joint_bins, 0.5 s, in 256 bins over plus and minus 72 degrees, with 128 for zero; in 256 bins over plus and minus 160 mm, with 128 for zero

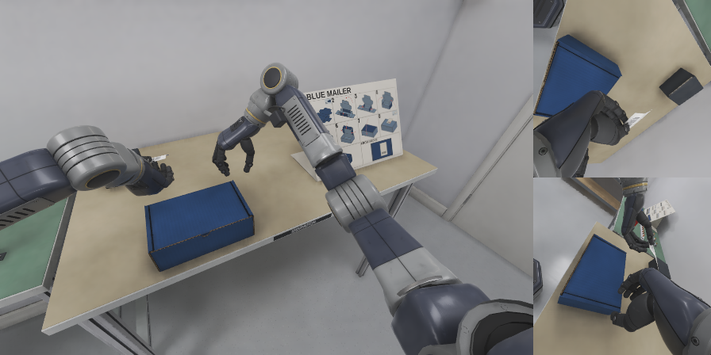R joints 9 82 -32 48 74 -104 -55, 594 -66 1013, 0 0 -100, 5 100 0, 36, tips 15 21 125, 21 72 125, 4 72 125, -12 73 122, -27 75 109. L joints 41 102 -81 100 64 -70 -118, 612 138 1058, 99 -9 -12, 12 2 99, 0, tips 16 -42 123, 21 -53 123, 4 -52 120, -13 -62 122, -28 -64 109. Torso joints 490. Base. Camera 118 -21 1363, 75 -20 -62, -26 -97 0

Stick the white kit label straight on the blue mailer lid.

128 128 128 128 128 128 128 95 128 128 128 128 128 128 128 128 128 128 128 128 128 128 128 100 130 121 143 125 107 168 0 128 128 128 128 128 128 128 128 128 128 128 128 128 128 128 128 128 128 128
